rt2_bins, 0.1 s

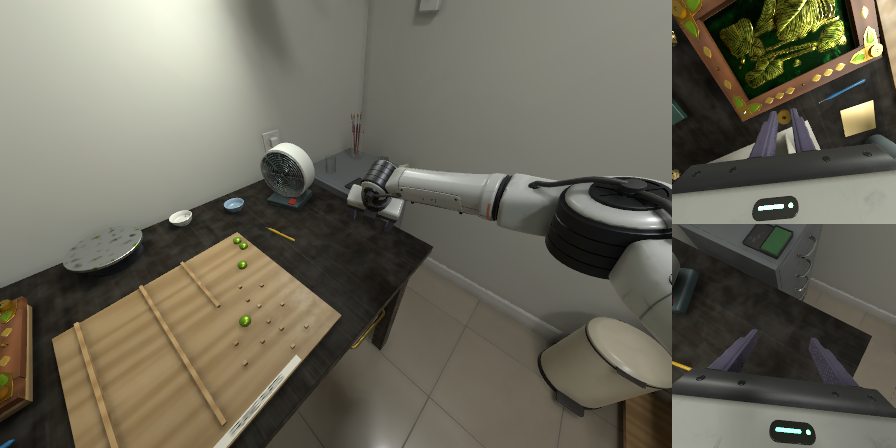R 689 -21 86, 52 0 -85, -22 -97 -14, 96. L -29 734 146, 1 -1 -100, 60 -80 1, 24. Base. Camera 154 11 529, 75 10 -65, 14 -99 0

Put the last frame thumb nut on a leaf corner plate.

0 128 128 128 128 128 128 64 110 139 125 128 128 141 255 128 128 128
